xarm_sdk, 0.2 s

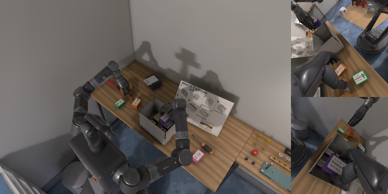R 499 -34 1053, 0 -14 -99, -1 99 -14, 50, tips 16 13 125, 21 78 126, 4 78 125, -12 77 121, -28 90 109. L 455 394 1023, 0 17 -98, -1 98 17, 76, tips 15 -1 124, 21 -92 126, 4 -92 125, -13 -92 121, -27 -94 107. Base. Camera -127 -521 2273, 42 46 -78, 71 -70 -3
right.set_servo_cartesian([498.9, -33.5, 1053.0, -172.0, 0.2, -179.4])
right.set_gripper_position(444)
right.move_thumb(15.8, 12.5, 124.5)
right.move_index(20.9, 77.7, 125.6)
right.move_middle(4.3, 77.6, 125.3)
right.move_ring(-12.5, 76.9, 121.4)
right.move_little(-27.7, 90.2, 108.9)
left.set_servo_cartesian([454.6, 393.5, 1022.8, 170.1, 0.0, -179.7])
left.set_gripper_position(669)
left.move_thumb(15.1, -1.5, 124.2)
left.move_index(21.2, -91.9, 125.6)
left.move_middle(4.3, -92.1, 125.3)
left.move_ring(-12.6, -92.5, 121.4)
left.move_little(-27.5, -94.4, 107.3)
base.move(0.0, 0.0, 0.0)

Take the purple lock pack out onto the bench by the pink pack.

right.set_servo_cartesian([501.8, -101.8, 1056.9, -172.0, 0.1, -179.4])
right.set_gripper_position(312)
right.move_thumb(16.4, 29.6, 122.6)
right.move_index(20.7, 67.6, 124.4)
right.move_middle(4.1, 72.1, 124.1)
right.move_ring(-12.4, 74.6, 120.9)
right.move_little(-27.7, 90.3, 109.0)
left.set_servo_cartesian([468.0, 334.1, 1048.6, 169.1, 0.1, -179.7])
left.set_gripper_position(673)
left.move_thumb(15.2, -1.2, 124.1)
left.move_index(21.2, -92.2, 125.5)
left.move_middle(4.3, -92.3, 125.3)
left.move_ring(-12.6, -92.7, 121.4)
left.move_little(-27.4, -94.6, 107.4)
